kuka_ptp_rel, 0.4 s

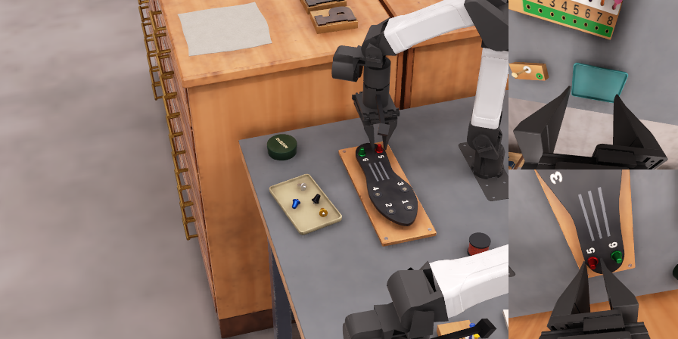R joints -28 -1 122 59 90 63, 288 -377 830, 0 0 -100, 100 -1 0, 24. L joints 0 24 78 77 88 2, 396 295 889, 1 -4 -100, -4 100 -4, 75. Camera 725 1032 2048, -8 -75 -66, -99 16 -6

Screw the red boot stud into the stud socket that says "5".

R: PTP_REL {A1 6.07, A2 5.69, A3 -5.66, A4 0.19, A5 0.00, A6 -43.56}
